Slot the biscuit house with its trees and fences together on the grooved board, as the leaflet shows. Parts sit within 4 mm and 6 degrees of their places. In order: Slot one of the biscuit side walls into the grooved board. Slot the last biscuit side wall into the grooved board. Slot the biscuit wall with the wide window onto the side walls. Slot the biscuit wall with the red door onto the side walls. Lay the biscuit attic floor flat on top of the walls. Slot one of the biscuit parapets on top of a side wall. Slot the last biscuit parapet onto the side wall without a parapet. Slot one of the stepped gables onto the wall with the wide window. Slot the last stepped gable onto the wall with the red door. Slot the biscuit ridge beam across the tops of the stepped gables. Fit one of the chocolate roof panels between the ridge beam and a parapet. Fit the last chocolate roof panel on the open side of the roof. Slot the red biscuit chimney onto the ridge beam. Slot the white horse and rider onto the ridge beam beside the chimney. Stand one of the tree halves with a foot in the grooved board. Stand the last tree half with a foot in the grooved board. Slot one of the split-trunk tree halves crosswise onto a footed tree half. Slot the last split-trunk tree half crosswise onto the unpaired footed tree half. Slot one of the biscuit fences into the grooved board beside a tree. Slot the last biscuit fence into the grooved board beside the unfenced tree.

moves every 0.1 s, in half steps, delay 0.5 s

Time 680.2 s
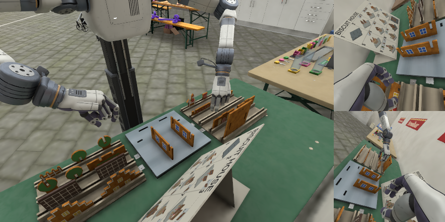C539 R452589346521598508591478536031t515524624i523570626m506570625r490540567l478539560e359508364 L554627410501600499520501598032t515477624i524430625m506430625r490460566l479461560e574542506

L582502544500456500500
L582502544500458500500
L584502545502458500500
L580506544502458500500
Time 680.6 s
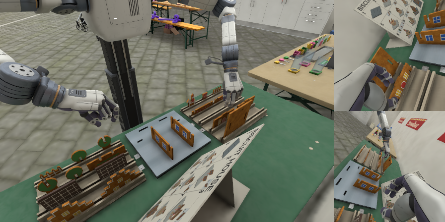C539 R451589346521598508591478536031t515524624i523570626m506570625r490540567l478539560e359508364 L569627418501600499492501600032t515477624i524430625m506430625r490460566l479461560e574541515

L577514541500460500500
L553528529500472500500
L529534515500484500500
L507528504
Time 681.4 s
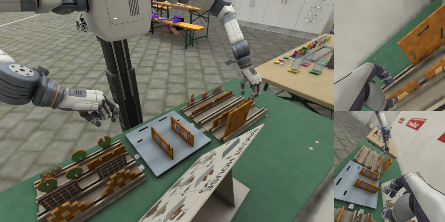C539 R452589346521598508591478536031t515524624i523570626m506570625r490540567l478539560e359508364 L599629434500600500442500582032t515477624i524430625m506430625r490460566l479461560e571541525

L502536500
L502544500t500496500i500504500m500505500
L502538500t500496500i500505500m500505500
L500524500m500505500
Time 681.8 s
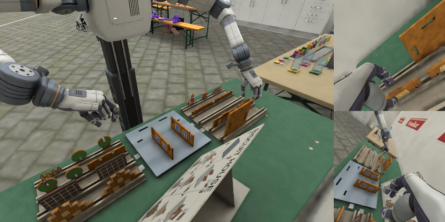C539 R452589346521598508591478536031t515524624i523570626m506570625r490540567l478539560e359508364 L600633434500600500440500580032t515477624i524430625m506430625r490460566l479461560e571543524

L500514502t500497500i500505500m500505500
L500504502t500497500i500505500m500505500
L500500500500502500500t500496500i500505500m500505500
Lt500496500i500505500m500505500
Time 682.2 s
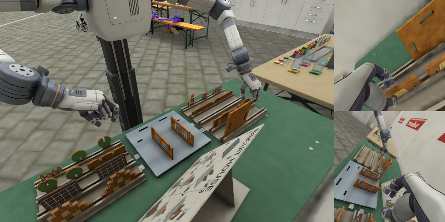C539 R452589346521598508591478536031t515524624i523570626m506570625r490540567l478539560e359507364 L600638434500600500440500580024t515473624i524434625m506435625r490460566l479461560e571545522

Lt500496500i500505500m500506500
Lt500496500i500505500m500505500
Lt500499500i500503500m500501499
Lt501493498i499502499m499503498r500500499l500500499
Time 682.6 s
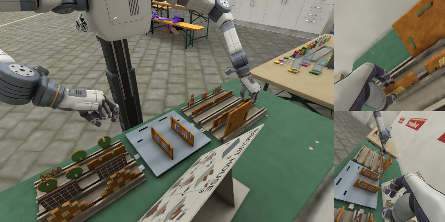C539 R451589346521598508591478536031t515524624i523570626m506570625r490540567l478539560e359507364 L600641435500600500440500580014t515469624i524440625m506441626r490460566l479461560e570547521

Lt501486495i498505497m499506496r500500497l501500497
L500500500t502483494i498507497m499508496
L500492500i498507497r500500497l501499497
L500474500i498508497m500509496r500500497
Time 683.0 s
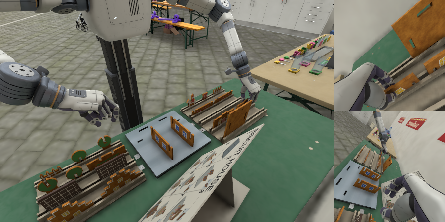C539 R452589346521598508591478536031t515524624i523570626m506570625r490540567l478539560e359507364 L600641434500600500441500581005t515466625i524446626m507446626r490460566l479461560e570547521

L500454500r500500497l500500498
L498432500r500500497l500500498
L493418494
L477408482t501484494r500500497l500499498
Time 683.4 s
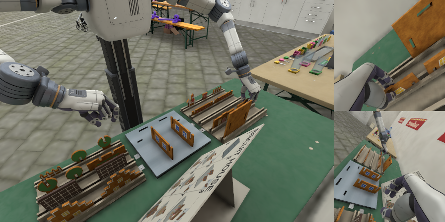C539 R452589346521598508591478536031t515524624i523570626m506570625r490540567l478539560e359507364 L600641434500600500441500581002t515464624i523446625m506447625r490460564l479461558e570547521

L458410468
L434428449e507486487
L418454437r499499499l500499498e508504467
L404476428e506522448
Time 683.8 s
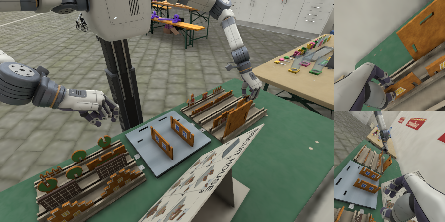C539 R452589346521598508591478536031t515524624i523570626m506570625r490540567l478539560e359507364 L600634434500600500441500581002t515464624i523447625m507447625r491460560l479460554e571543524

L401490425e502536439
L399494423r500498499e500538430
L399498425e498538423
L401494425e493538418
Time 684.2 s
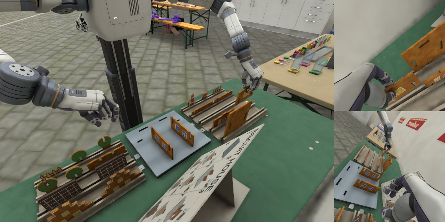C539 R452589346521598508591478536031t515524624i523570626m506570625r490540567l478539560e359507364 L594618429500600500441500581002t515464624i523447625m507447625r491460558l479459552e572538526

L401496425498500500500e488538413
L399496425e482538410
L399496425e476536402
L401494425e470534402
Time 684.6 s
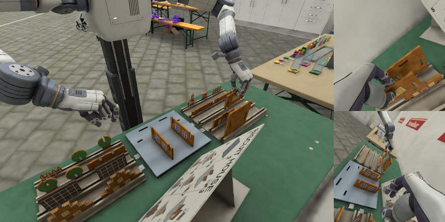C539 R452589346521598508591478536031t515524624i523570626m506570625r490540567l478539560e359507364 L578615417500600500441500581002t515464624i523447625m507447625r490459557l478459551e573543515

L401496425e464532401
L401496425e456530399
L401496425e450526400
L401494423e445520401
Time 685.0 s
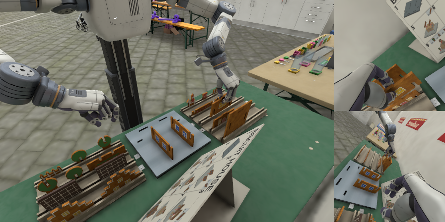C539 R452589346521598508591478536031t515524624i523570626m506570625r490540567l478539560e359507364 L556614401500600499441501581002t515464624i523447625m507447625r490458556l478459551e571550499

L401494425498500500500e439518403
L404502428e435516411
L414512437e435516425
L440526457e450516451
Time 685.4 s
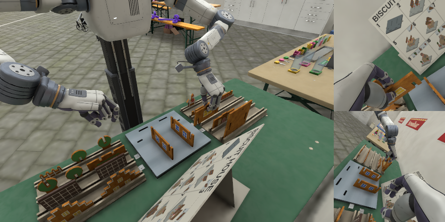C539 R452589346521598508591478536031t515524624i523570626m506570625r490540567l478539560e359507364 L537613387500600499441501581002t515464624i523447625m507447625r490458556l478459551e564556480

L472534479e470516480
L493528496e488512497
hold
Li499507497m498509495r500499499
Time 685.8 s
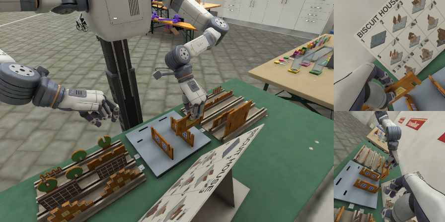C539 R452589346521598508591478536031t515524624i523570626m506570625r490540567l478539560e359507364 L519612373500600499441501580002t515464624i523447625m507447625r490458556l478459551e553560462

hold
hold
L499504498500502498500
L499506496501506496500
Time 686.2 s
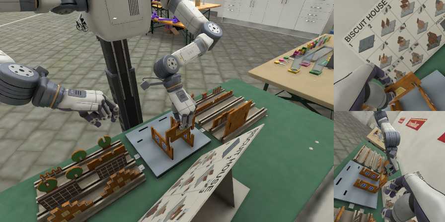C539 R451589346521598508591478536031t515524624i523570626m506570625r490540567l478539560e359507364 L511617367500600499441501580002t515464624i523447625m507447625r490458556l478459551e546563455

L499512496
L500514498
L500518500
L500522502
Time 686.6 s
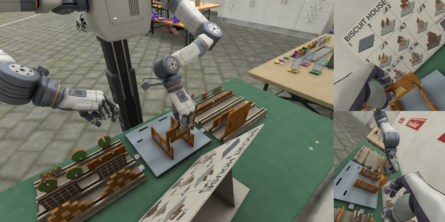C539 R451589346521598508591478536031t515524624i523570626m506570625r490540567l478539560e359508364 L511618367500600499441501580002t515464624i524446625m506447625r490457556l478459551e546563456

L500532502
L500542500
L500548500
L500552500t500485495e485514501
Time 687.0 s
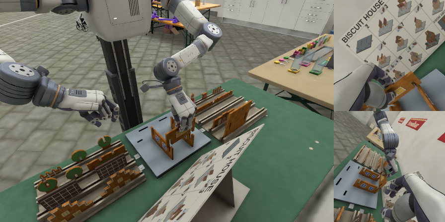C539 R452589346521598508591478536031t515524624i523570626m506570625r490540567l478539560e359508364 L511620367502600499443502582002t515464624i524446625m506447625r490457556l478459551e545563455

L500550500
L500544500
L500540502
L500534502
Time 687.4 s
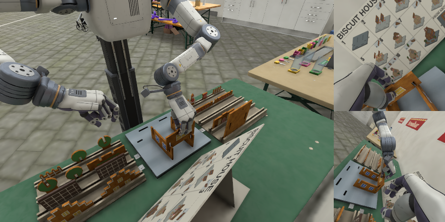C539 R452589346521598508591478536031t515524624i523570626m506570625r490540567l478539560e359508364 L511625367502600499443502582002t515464624i524446625m506447625r490457556l478459551e543566456

L500520500
L500508500
hold
hold
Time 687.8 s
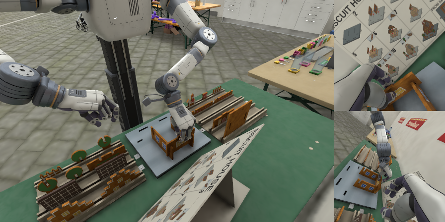C539 R452589346521598508591478536031t515524624i523570626m506570625r490540567l478539560e359507364 L511635367502600499443502582002t515464624i524447625m506447625r490457556l478459551e541569456

L500502500t500488496i499505498m500506497
L500500500t500496499i500502500m500502499
Lt500501500i500499500m500499500
Lt500503500i500497500m500497500
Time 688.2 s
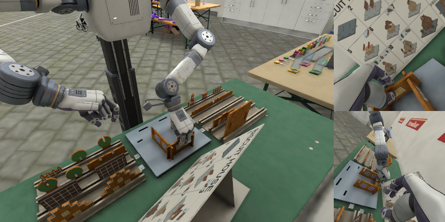C539 R452589346521598508591478536031t515524624i523570626m506570625r490540567l478539560e359507364 L511639367502600499443502582002t514464624i524447625m506447625r490457556l478459551e539570457

Lt500505500i500495500m500495500
L500498500t500514500i500484500m500483500r500502504l500500503
L500480500t500510500i500487500m500486500l500501503
L502458500t500505500r500502507l501502506
L505436503l500501504e525474498
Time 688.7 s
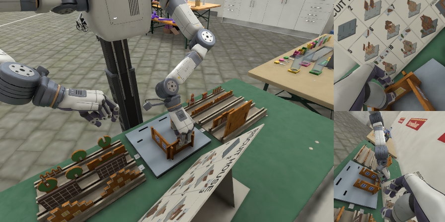C539 R452589346521598508591478536031t515524624i523570626m506570625r490540567l478539560e359508364 L511639367502600499443502582005t515466624i524446625m506446625r490457556l478459551e539570457

L516428510r500500504l500500503e536468504
L542444531r500500502l500500502e551472528
L570470553r500500502e562480558
L591492569502498500500r500500502e568484578
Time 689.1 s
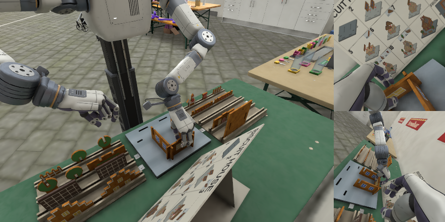C539 R452589346521598508591478536031t515524624i523570626m506570625r490540567l478539560e359508364 L511637367502600499443502582030t514477624i524431625m506431625r490459559l478459553e539570457

L596500572l500500501e564482585
L596506574501498502500e559482588
L594506574e555478591
L594506574e549474590
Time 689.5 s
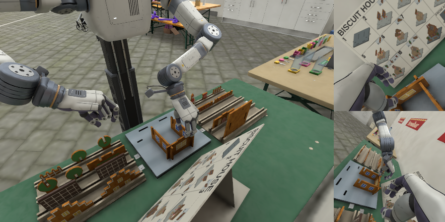C539 R451589346521598508591478536031t515524624i523570626m506570625r490540567l478539560e359507364 L515625370502600499443502582031t515476624i524430625m506430625r490460564l478460558e546565458

L596506572502498500500e541472588
L598506572e535470586
L596506572500498502500e529468585
L589510568500498502500e523470575
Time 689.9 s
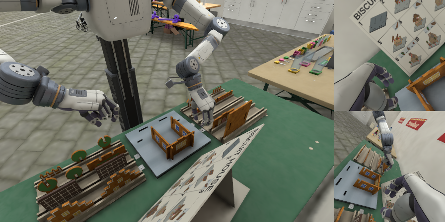C539 R452589346521598508591478536031t515524624i523570626m506570625r490540567l478539560e359507364 L533625384501600499442501581031t515476624i524430625m506430625r490459566l478460559e558562474

L580518562e515476565
L554530542e505492540
L528536521e498504516
L507528506
